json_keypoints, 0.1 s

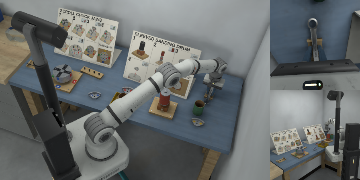R 788 -15 887, 0 0 -100, -50 87 0, 20. Base. Camera -233 -716 2203, 37 55 -75, 84 -55 1
{"arm": {"points": [787.7, -14.2, 1006.6, 797.6, -32.0, 886.6, 777.5, 3.0, 886.5]}, "base": [0.0, 0.0, 0.000]}

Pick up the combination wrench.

{"arm": {"points": [787.7, -14.2, 1006.6, 792.6, -23.3, 886.7, 782.5, -5.7, 886.6]}, "base": [-0.2, 0.0, 0.000]}
